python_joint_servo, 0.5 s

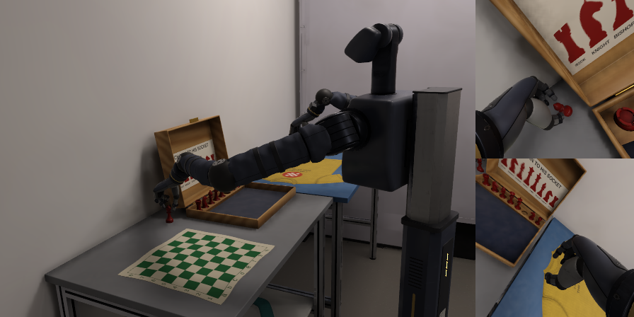R joints 73 59 -62 113 68 -74 32, 543 -223 223, -1 1 -100, 94 34 0, 22, tips 15 21 124, 15 73 125, 6 43 74, -10 40 66, -21 39 59. L joints 62 45 -66 69 42 -57 49, 700 379 60, 5 1 -100, -95 -32 -5, 17, tips 15 -25 124, 15 -70 125, 7 -43 74, -10 -40 66, -22 -39 59. Torso joints 683. Base. Camera -555 1191 608, 71 -67 -24, -69 -72 -4
right.servo_j([1.275, 1.026, -1.090, 1.979, 1.185, -1.284, 0.564])
right.gripper.move(0.022)
right.move_thumb(0.015, 0.021, 0.124)
right.move_index(0.015, 0.073, 0.125)
right.move_middle(0.006, 0.043, 0.074)
right.move_ring(-0.010, 0.040, 0.066)
right.move_little(-0.021, 0.039, 0.059)
left.servo_j([1.086, 0.793, -1.153, 1.206, 0.739, -0.987, 0.847])
left.gripper.move(0.017)
left.move_thumb(0.015, -0.025, 0.124)
left.move_index(0.015, -0.070, 0.125)
left.move_middle(0.007, -0.043, 0.074)
left.move_ring(-0.010, -0.040, 0.066)
left.move_little(-0.022, -0.039, 0.059)
torso.move(0.683)
base.move(0.000, 0.000, 0.000)

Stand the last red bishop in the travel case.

right.move_index(0.015, 0.071, 0.125)
right.move_middle(0.006, 0.044, 0.074)
left.servo_j([1.079, 0.788, -1.154, 1.200, 0.731, -0.978, 0.851])
left.gripper.move(0.009)
left.move_thumb(0.015, -0.030, 0.125)
left.move_index(0.015, -0.065, 0.126)
left.move_middle(0.006, -0.043, 0.074)
left.move_little(-0.021, -0.039, 0.059)
